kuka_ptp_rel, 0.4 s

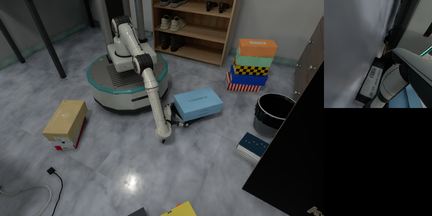R joints -3 99 52 -101 -115 -18, 465 233 38, -16 91 -39, -98 -18 0, 136, tips 23 -28 168, 30 158 171, 6 161 170, -18 161 167, -40 152 143. Torso joints 6. Base. Camera 1313 -236 1060, -67 26 -70, 39 92 -2

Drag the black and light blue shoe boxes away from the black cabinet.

PTP_REL {A1 0.00, A2 0.04, A3 -0.05, A4 0.02, A5 -0.04, A6 0.04}
SET_base({forward -8.9, left 1.9, turn_left 0.82})
